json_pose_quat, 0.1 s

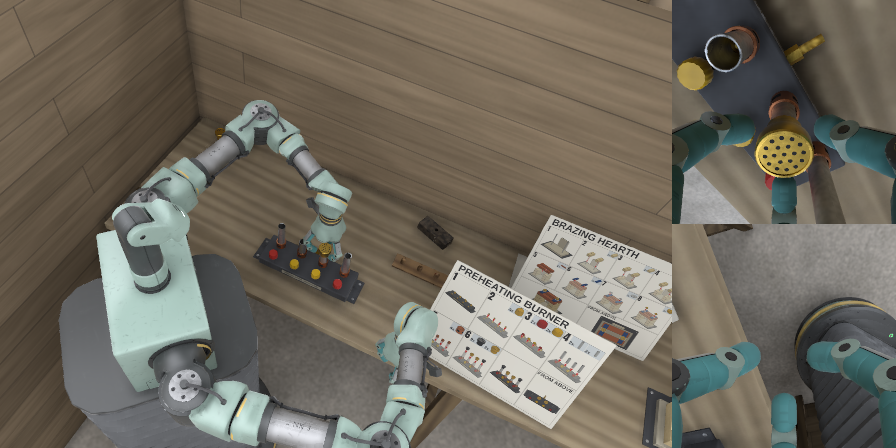R 515 -220 990, -1 0 -100, -100 1 1, 36, tips 0 -26 146, 23 13 146, -23 13 147. L 472 162 973, 0 0 -100, 72 70 0, 46, tips 0 31 147, 27 -15 147, -27 -15 147. Base. Camera 97 -568 2232, 28 51 -81, 93 -35 10
{"right": {"position": [0.515, -0.220, 0.990], "rotation": [0.002, 0.704, -0.710, -0.002], "gripper": 0.036, "thumb": [0.000, -0.026, 0.146], "index": [0.023, 0.013, 0.146], "middle": [-0.023, 0.013, 0.147]}, "left": {"position": [0.472, 0.162, 0.973], "rotation": [0.001, -0.389, -0.921, -0.001], "gripper": 0.046, "thumb": [0.000, 0.031, 0.147], "index": [0.027, -0.015, 0.147], "middle": [-0.027, -0.015, 0.147]}, "base": [0.000, 0.000, 0.000]}

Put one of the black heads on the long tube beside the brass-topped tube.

{"right": {"index": [0.022, 0.013, 0.146], "middle": [-0.022, 0.013, 0.147]}, "left": {"position": [0.473, 0.161, 0.983], "index": [0.026, -0.015, 0.147], "middle": [-0.026, -0.015, 0.147]}, "base": [0.000, 0.000, -0.001]}
